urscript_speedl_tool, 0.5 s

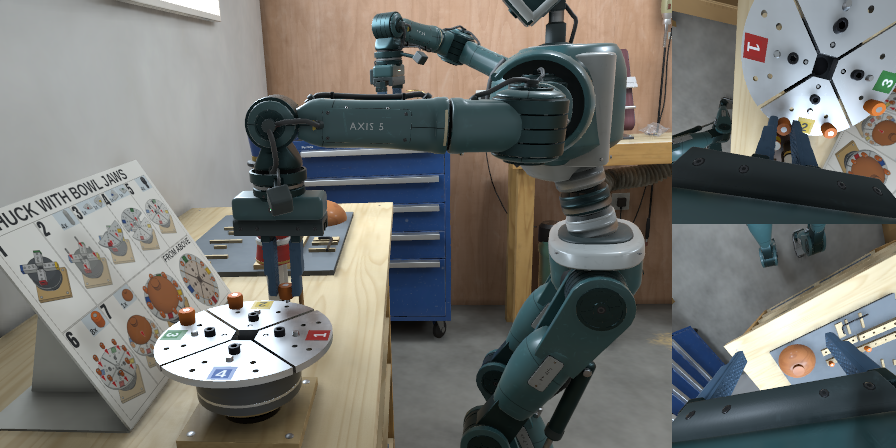R 127 120 1423, 0 100 0, -37 0 -93, 110. L -80 266 693, -2 100 1, -99 -2 12, 19. Base. Camera 403, -1 26 97, 100 6 0

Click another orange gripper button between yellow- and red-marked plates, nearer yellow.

speedl(in_tool([0.000, 0.000, 0.000, 0.00, 0.00, 0.00]), a=5) # right
rq_move(0) # right
speedl(in_tool([0.000, 0.001, 0.013, 0.00, 0.00, -0.02]), a=5) # left
rq_move(255) # left
set_base([0.000, 0.000, 0.000])
